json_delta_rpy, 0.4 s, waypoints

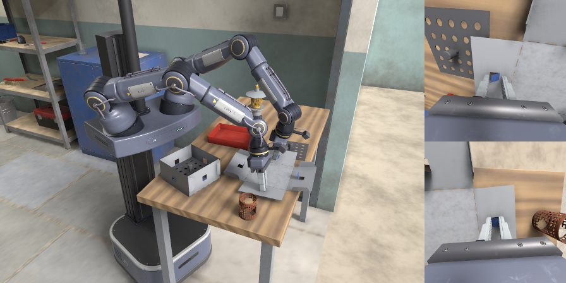R 629 72 25, 27 -10 -96, 38 -90 20, 16. L 532 287 24, -27 11 -96, 40 -89 -21, 27. Base. Camera 1173 -699 742, -63 60 -49, 70 71 -3

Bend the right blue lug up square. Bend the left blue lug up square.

{"right": {"position": {"x": -0.6, "y": -0.2, "z": -1.4}, "rotation": {"roll": 0.0, "pitch": -0.4, "yaw": 0.3}, "grip": 0.00}, "left": {"position": {"x": 0.1, "y": 0.5, "z": -0.4}, "rotation": {"roll": -0.4, "pitch": -0.1, "yaw": -0.6}, "grip": 0.00}, "base": {"forward": 0.0, "left": -0.2, "turn_left": 0.0}}
